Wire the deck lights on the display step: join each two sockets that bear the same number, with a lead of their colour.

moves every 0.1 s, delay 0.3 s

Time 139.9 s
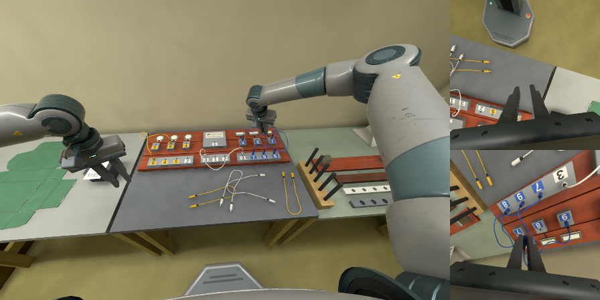C547 R553633409536588532418513555010e588535339 L411614320500600500412500452025e340544274

R498527501512500499500
R500515498507500499500
R500507498
hold
hold
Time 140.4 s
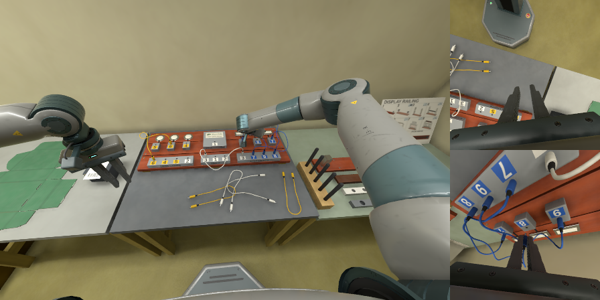C547 R549648419542571556419501559010e581554343 L412614320500600500412500452025e340544274

hold
hold
R502501499
R502503500500500501500
R502506500
R501508500
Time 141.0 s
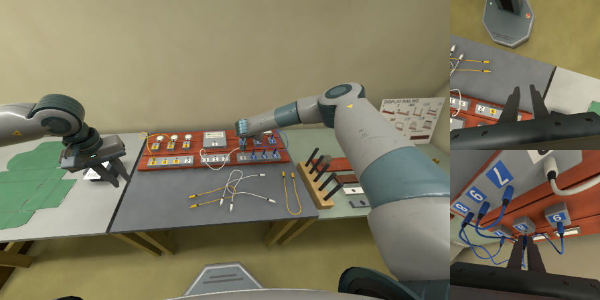C547 R549650419543569558420500559010e581556343 L412614320500600500412500452025e340544274

R501510499
R500511498
R500514497
R501517498
R501517498
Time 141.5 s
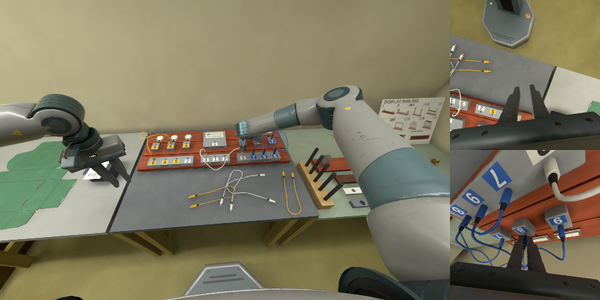C547 R549653419542569558420499560010e580557343 L412614320500600500412500452025e340544274

R501514498
R501506498
R501502498
R501500498
R501498498
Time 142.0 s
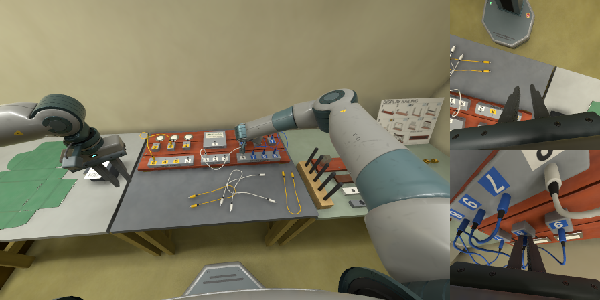C547 R549655420543568559420499560010e579560344 L412614321500600501412500452025e340544275

hold
hold
hold
hold
R501498498500500500515
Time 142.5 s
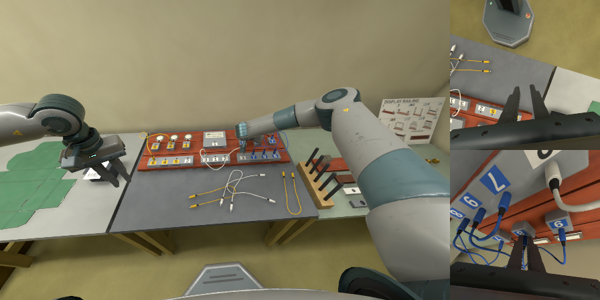C547 R549654419542569558420499559010e580559343 L411614320500600500412500452025e340544274

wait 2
R501499499
R498496495
R492490488499500500500
R485480476495498497500
R478470464489494491500
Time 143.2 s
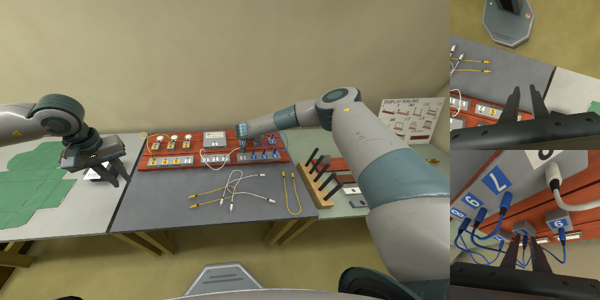C547 R549654419542569558420499559025e580558343 L411614320500600500412500452025e340544274

R478465454482490486500
R485466448476486482500
R495472444471484480500
R505479441469483480500
R511488440468482482500
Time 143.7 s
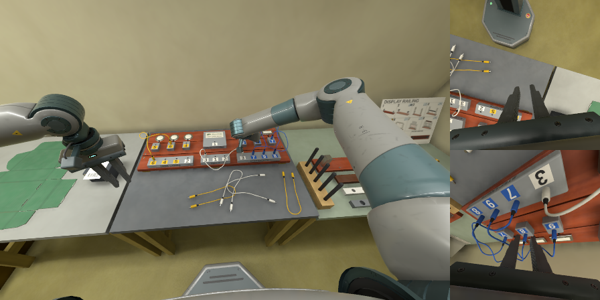C547 R543647411544571555417508556025e577551343 L411614320500600500412500452025e340544274

R513495439467482483500
R514502439466482485500
R514507440465482486500
R514511442465482488500
R514514443465482490500
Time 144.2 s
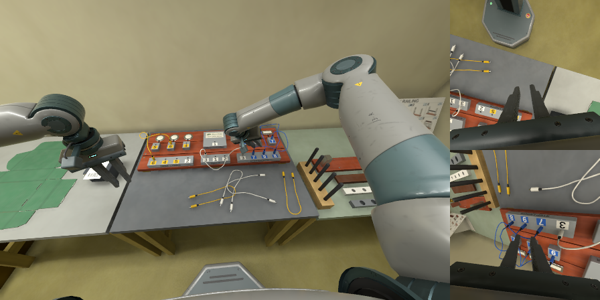C547 R542638385553578534415550519025e575539343 L412614320500600500412500452025e340544274

R513516443464481492500
R513517445464481494500
R512518446464482496500e499519502
R512520447464482497500e499522502
R511522449464482499500e502526501
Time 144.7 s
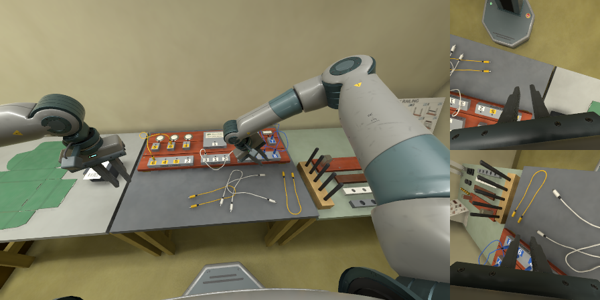C547 R547642361560579510427560468025e576540343 L412614320500600500412500452025e340544274

R511525450464483501500e502530501
R510525455466484502500
R509524461469486503500
R507522469475489504500
R505518478482492503500
